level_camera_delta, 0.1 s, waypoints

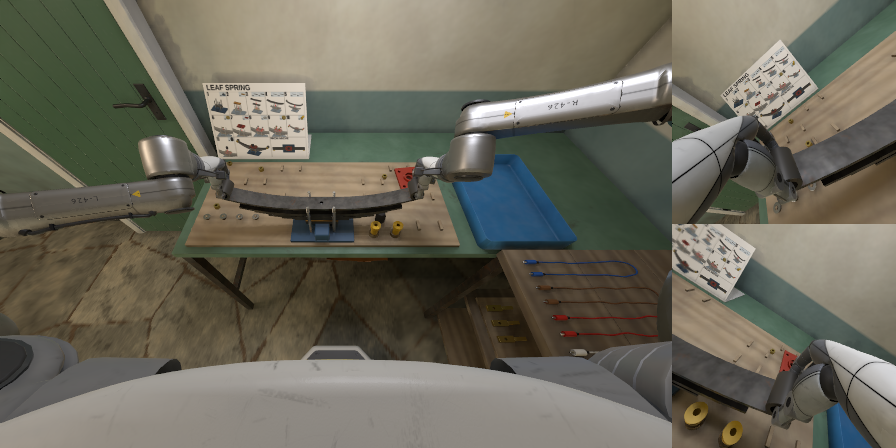R 235 489 457, -6 100 0, 4 1 100, 0, tips 19 43 120, 20 61 121, 7 49 69, -11 46 60. L -328 490 458, -7 100 0, 4 0 -100, 0, tips 19 -43 120, 20 -61 121, 7 -49 69, -11 -47 60. Base. Head 0 55. Camera 690, 0 82 57, 100 0 0

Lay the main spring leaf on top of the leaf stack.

R500502500501500500501t502523490i505478487m500500499r500499501 L502500500503500499500t502477490i504522487m500501500r500500500 B499501500 E499500
